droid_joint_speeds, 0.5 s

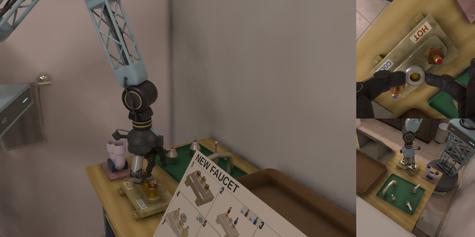R joints 8 40 -6 121 18 20 -95, 600 -112 893, 2 4 -100, 42 91 4, 32, tips 0 -29 158, 30 107 171, 0 26 160, -30 96 176. Torso joints 594. Camera 597 -1047 1453, 11 93 -36, 99 -12 -1

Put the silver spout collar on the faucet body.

[0.04, 0.04, 0.04, -0.01, 0.01, -0.04, -0.02, 0.89, 0.000, 0.000, 0.000, 0.000, 0.000, 0.000, 0.000, 0.000, 0.000, 0.000, 0.000, 0.000, 0.000]
